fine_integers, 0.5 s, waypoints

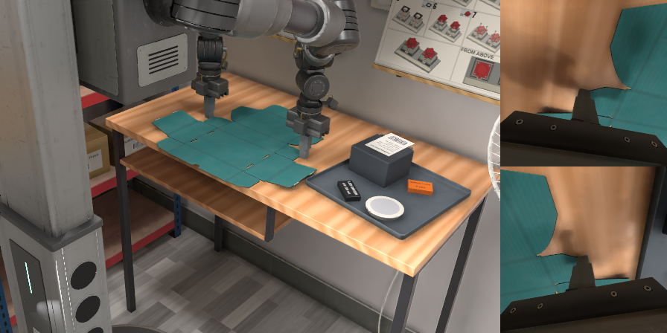R 577 -154 812, 0 0 -100, 0 -100 0, 0. L 578 198 812, 0 0 -100, 0 -100 0, 0. Base. Camera -614 -888 1584, 68 52 -51, 63 -77 5
57740,-15447,81204,-31391,30,67,0,57799,19843,81205,31404,-21,-20,0,0,0,0

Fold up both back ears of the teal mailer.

57668,-14309,81669,-31391,43,55,0,57775,20315,81731,31396,-19,3,0,-8,0,3
